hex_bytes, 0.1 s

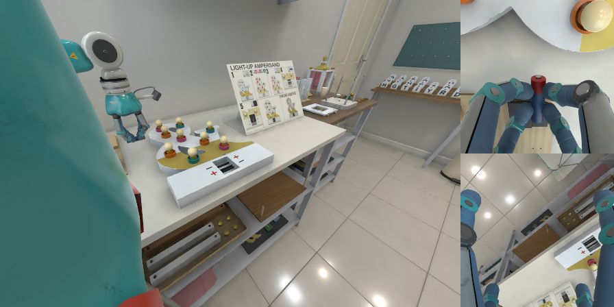R 186 -64 120, 0 100 0, -62 0 78, 126, tips 0 -73 123, 72 0 123, 0 72 123, -72 0 123. L -285 218 411, -1 100 1, 99 1 -15, 16, tips 0 15 122, 14 0 122, 0 -15 122, -15 0 121. Base. Head 52 34. Camera 319, 0 57 82, 100 0 0

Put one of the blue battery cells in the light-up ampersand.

80080080080080080000080080080080080080080080080080080080084D92C802800800800FD3800800800800800800800800800800800800800800800800800
